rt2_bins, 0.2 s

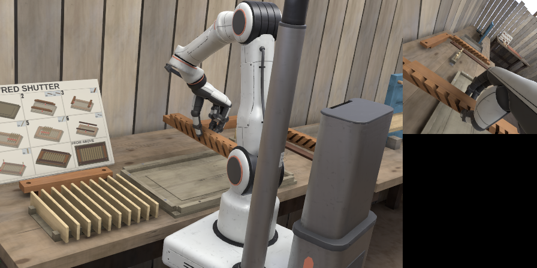R 465 -334 142, 1 0 -100, -26 -96 0, 33, tips 21 40 176, 33 94 178, 8 94 178, -14 61 79, -31 60 72. Base. Camera -539 1056 725, 56 -76 -33, -78 -62 11

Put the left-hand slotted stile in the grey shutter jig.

0 116 134 126 128 127 99 220 128 128 128 128 128 128 128 128 128 128 128 128 128 128 128 128 128 128
